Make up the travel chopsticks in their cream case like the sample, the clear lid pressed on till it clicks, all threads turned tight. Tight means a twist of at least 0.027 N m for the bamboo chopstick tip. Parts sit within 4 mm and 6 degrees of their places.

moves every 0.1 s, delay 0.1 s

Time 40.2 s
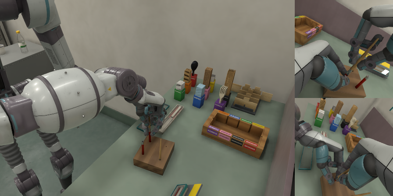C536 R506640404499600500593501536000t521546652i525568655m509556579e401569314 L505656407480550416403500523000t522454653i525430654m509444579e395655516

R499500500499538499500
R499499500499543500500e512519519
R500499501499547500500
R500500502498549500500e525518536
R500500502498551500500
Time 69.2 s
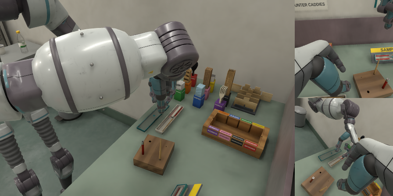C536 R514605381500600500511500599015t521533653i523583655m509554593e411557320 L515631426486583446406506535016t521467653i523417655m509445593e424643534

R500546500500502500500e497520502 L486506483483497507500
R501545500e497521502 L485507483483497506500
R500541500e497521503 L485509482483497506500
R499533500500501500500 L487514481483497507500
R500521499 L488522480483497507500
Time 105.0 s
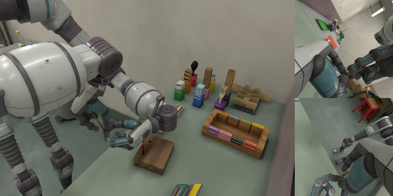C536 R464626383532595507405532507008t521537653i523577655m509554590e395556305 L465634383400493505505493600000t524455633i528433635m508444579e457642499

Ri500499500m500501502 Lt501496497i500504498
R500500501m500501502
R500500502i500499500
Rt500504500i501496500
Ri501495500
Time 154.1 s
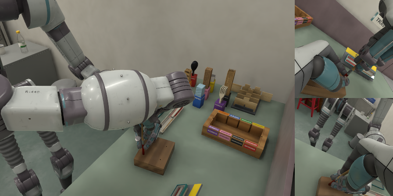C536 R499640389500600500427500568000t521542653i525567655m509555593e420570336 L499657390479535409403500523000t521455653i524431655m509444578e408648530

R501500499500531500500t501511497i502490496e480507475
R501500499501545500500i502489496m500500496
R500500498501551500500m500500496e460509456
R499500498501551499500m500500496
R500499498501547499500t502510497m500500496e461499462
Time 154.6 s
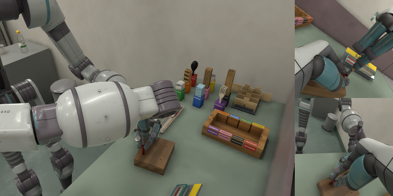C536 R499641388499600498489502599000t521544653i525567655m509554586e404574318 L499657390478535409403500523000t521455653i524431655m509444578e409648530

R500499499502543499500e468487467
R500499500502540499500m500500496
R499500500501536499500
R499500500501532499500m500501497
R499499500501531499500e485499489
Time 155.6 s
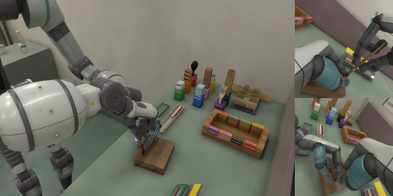C536 R499641388499600500595501533000t521544653i525567655m509555579e389571305 L499657390478535409403500523000t521455653i525432655m509445578e409648530

R500500501499541499500
R499500501498546500500
R499500501499550500500e525524530
R500500501498552500500
R500500501498548500500t502507498i501493498e531520539
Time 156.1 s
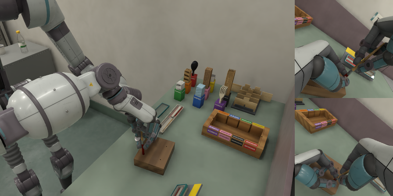C536 R499641387500600502587501451000t521544653i525567655m509555579e397585317 L499657390479535409403500523000t521455653i525432655m509445578e408648530

R499500502498530501500t501502499i500498499
R499499501498512501500t501500500i500501500
R499500500498502501500t501499500
R499500500499497500500t501499500i500501500
R500500500499492500500t501498500
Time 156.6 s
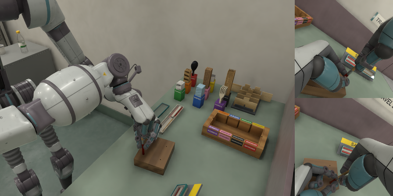C536 R498641388500600500564500423000t520543653i525569655m509555579e402588324 L499657390479535409403500523000t521455653i525432655m509445578e408648530

R500500500499485500500t500496500i500503499
R501500500500468500500i500504499e482484474
R501500499501453500500t500499500
R500499498501448500500i499503500m500500502e471475464
R499499499501449499500i499503501m500499507
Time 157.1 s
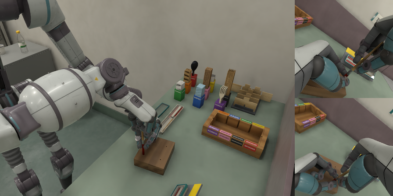C536 R499641388499600499595500469004t521540653i525573654m509555579e393579311 L499657390479535409403500523000t521455653i525432655m509445578e409648530

R500498500502455499500m500499504e483475478
R501500500502462500500m500500503
R501499500502465500500m500500503e500468490
R501499499502467500500t500499501
R502498498501469500500m500500503
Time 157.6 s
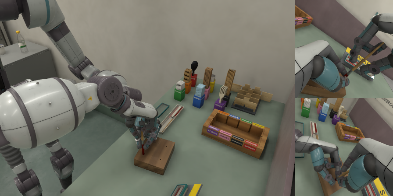C536 R499641388500600499590501544004t521540653i524576655m509554586e390564304 L499657390479535409403500523000t521455653i525432655m509445578e408648530

R501500500501470500500m500500503
R501499500501470500500
R501499500501469500500m500500503e507520511
R501499501501468500500m500500503e508536517
R500501501501467501500m500500503e512540523
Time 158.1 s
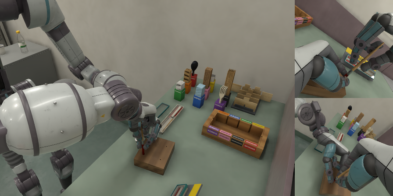C536 R499640388501600499552500586005t521539653i524576655m509554590e393571308 L499657390479535409403500523000t521455653i525432655m509445578e408648530

R500502500500462501500
R501500501499456501500
R501499502499452501500i499501500
R500501503499448501500e543490542
R500500502499456501500
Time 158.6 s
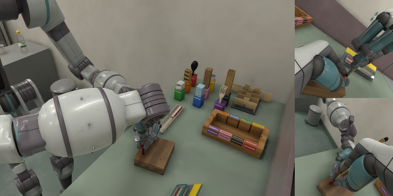C536 R499641388501600501475500597005t521539654i524576655m509554593e410576325 L499657390479535409403500523000t521455653i525432655m509445578e408648530

R500499501499477501500
R499499499499493501500
hold
hold
hold
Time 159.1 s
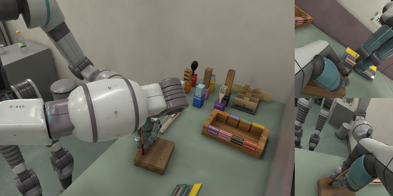C536 R499640388500600500447500585005t521539654i523577655m509554593e415575331 L499657390479535409403500523000t521455653i525432655m509445578e408648530

R500500502t500503500i500498500
R499500502t501506500i501495500 Lt503483495i502515495
Ri501495500
Rt500503500i500494500 Lt503483494i503516494
Rt500500499i500495500
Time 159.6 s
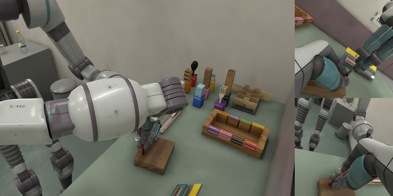C536 R498640389500600500447500585000t521543654i524572655m509554593e415575331 L499657390479535409403500523000t521455653i524432655m509445578e408648530

Ri501494500
Rt500504499i500497499
Rt501511498i501492497m500500497
Rt502518495i502487494m500499496
Rt502519494i503484494
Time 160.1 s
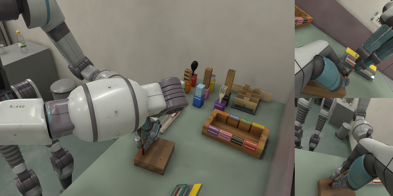C536 R499640389500600500447500585000t521545653i525568655m509554591e415575331 L499657390479535409403500523000t522455653i525432655m509444578e408648530

R500500500500501500500i503484494m500500496
R500500500500508500500m500500496
R500500500500517500500m500500496e488502486
R500500499500529500500m500500496
R500499499500539500500
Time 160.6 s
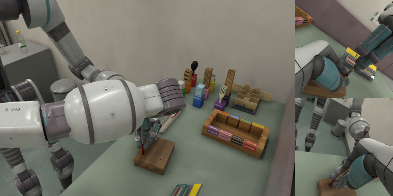C536 R499641389500600499463501593000t520546653i525568655m509553585e410576325 L499657390479535409403500523000t522455653i525432655m509444578e409648530

R499500499501543500500m500500496e465507465
R500499499501544499500
R500499499501542499500t506517495m500501497e468497470
R500499499501539499500
R500499500502527498500t508517494m500502498
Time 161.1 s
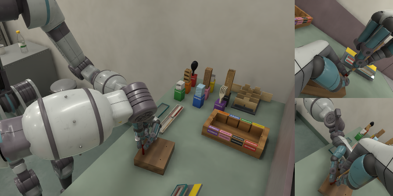C536 R499641388499600499539502592000t517546653i526567655m509554580e394576310 L499657390478535409403500523000t522455653i525432655m509444578e409648530

hold
R500500500501503499500
Rt510517495
hold
hold
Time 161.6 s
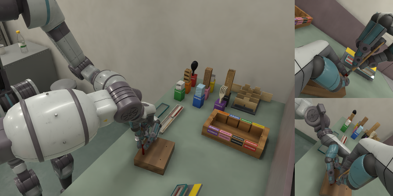C536 R499641389500600501554499584000t518546653i526567655m509556578e391576308 L499657390478535409403500523000t522455653i525432655m509445578e409648530

hold
Rt509516495i501487495 Lt504484495
Rt504507498i500494498 Lt504485496i502514495
R500499500499500500500t500499500i501500500 Lt503486496
Ri501501500 Lt503487496i502513495
Rt501500500
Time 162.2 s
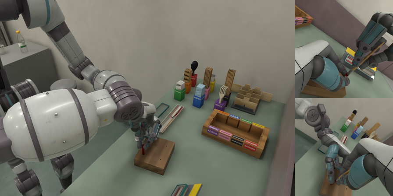C536 R499640389500600500554500584000t517544653i526568655m509556578e391575308 L499657390479535409403500523000t522455653i525432655m509444578e409648530

Rt501500500i500501500 Li502512495
Rt501499500i500502500 Li501512496
Rt502495500i499507500m500499502 Lt502488496
Rt503494500i498507500m500499507
Rt503496500 Li502512496
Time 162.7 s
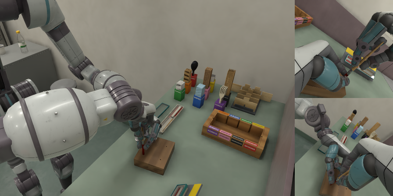C536 R499640389500600500554500584004t519540653i525574655m509555581e391575308 L499657390479535409403500523000t522455653i524431655m509445578e408648530

Rt502499500m500500509
Rm500500507
Rm500500506
hold
Rm500500502
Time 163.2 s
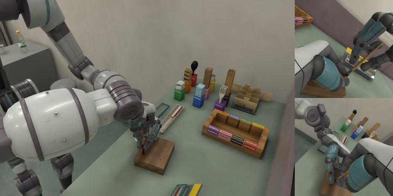C536 R499640389500600500554500584006t521539653i524576655m509554592e391575308 L499657390479535409403500523000t522455653i524431655m509445578e408648530

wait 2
R500490500500497500500t501498500i500503500
R500479500500494500500t500496500i499504500e504488500
R501467500500491500500t500497500e507482500
R500460500500489501500t500498500e509480501
R498454501500487501500e510479501
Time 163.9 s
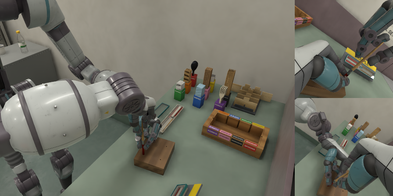C536 R499630388500600500546500589011t521536653i523580655m509554593e394569308 L499657390479535409403500523000t522455653i524431655m509445578e408648530

R494452501500486500500t501499500i500501500e508478500 L500498500
R477466501500486500500t500495500i499505500 L500490500
R459483502500487501500t500492500i499508500 L500480501
R449493502500488501500t500490500i499510499 L501469503503500499500
R448495502500489501500t500491500i499509499e475499483 L504461507506501498500
